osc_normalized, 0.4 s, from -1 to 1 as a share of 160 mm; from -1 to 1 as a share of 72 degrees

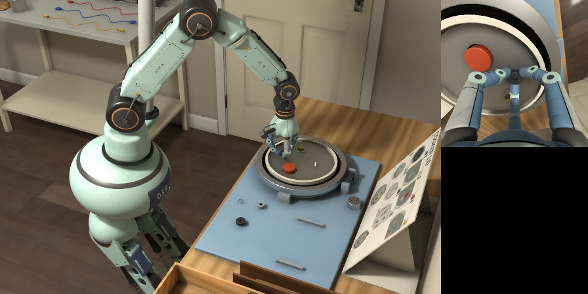R 415 208 924, 0 0 -100, -53 85 0, 20, tips 0 -16 146, 15 9 145, -17 10 146. Base. Camera 844 -1206 2045, -34 73 -60, 92 40 -3

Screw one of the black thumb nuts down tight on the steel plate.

[-0.013, 0.008, -0.001, 0.001, 0.002, -0.620, 0.93, 0.000, 0.000, 0.000, 0.000, 0.000, 0.000, 0.000, 0.000, 0.000, 0.000, 0.000, 0.000]
